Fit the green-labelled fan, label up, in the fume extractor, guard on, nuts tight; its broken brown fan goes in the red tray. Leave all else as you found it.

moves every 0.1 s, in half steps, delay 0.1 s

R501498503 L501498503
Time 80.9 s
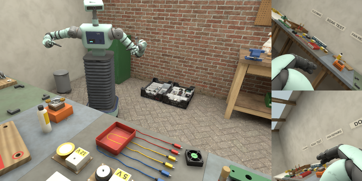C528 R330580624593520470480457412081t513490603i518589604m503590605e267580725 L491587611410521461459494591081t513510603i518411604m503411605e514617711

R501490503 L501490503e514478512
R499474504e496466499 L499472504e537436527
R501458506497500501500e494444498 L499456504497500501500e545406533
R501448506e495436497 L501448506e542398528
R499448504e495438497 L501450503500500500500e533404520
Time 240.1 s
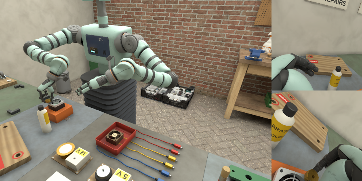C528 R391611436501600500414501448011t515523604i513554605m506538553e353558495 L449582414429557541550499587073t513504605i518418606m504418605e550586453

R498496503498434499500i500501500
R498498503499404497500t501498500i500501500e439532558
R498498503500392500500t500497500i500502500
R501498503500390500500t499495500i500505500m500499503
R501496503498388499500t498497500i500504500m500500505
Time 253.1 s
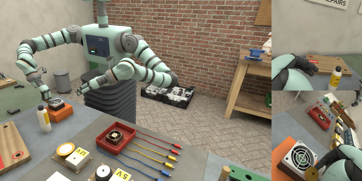C528 R390611435499600501585501448018t512518604i512562605m506536561e338561510 L449582414429557541550499587073t513504605i518418606m504418605e550586453

R513496513500386500500
R511494519499386502500t500504500i501494500
R504494512499388502500i500495500
R499498502502414501500t500504500i500495500
R496500495502458501500t500501500
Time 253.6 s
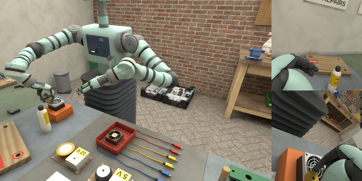C528 R392611437501600499588500548015t513520604i513557605m506537562e357561493 L450581415429557541550500587073t513504605i518418606m504418605e550586454

Rt500508498i501492498m500500499
Rt501515496i502485495m500500497
R498496506t502520494i503479492
R499498504501524503500t502519494i503479492m500500497
R498498503501568503500t503521493i504478492m500500497e443528541
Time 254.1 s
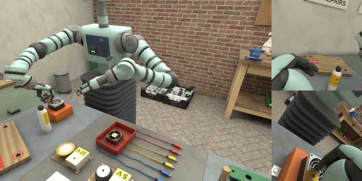C528 R391611436501600500578499563010t512524604i512555605m506537560e363560489 L449582415429557541550499587073t513504605i518418606m504418605e550586453

R498496503499600502500
R495496504498610499500m500500497
R497498505498612499500
R498498503500612500500
R498498503498612499500m500500498
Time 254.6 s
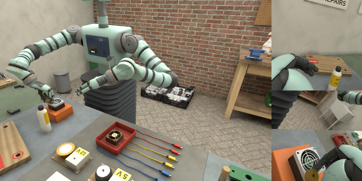C528 R391611436499600501599501483009t511525604i514555605m506537556e344566505 L449582415429557541550499587073t513504605i518418606m504418605e550586453

R498498503498610499500
R499498504498610499500
R499498504498610499500t505520492m500501498
R501498503498610499500
R501498503498612499500
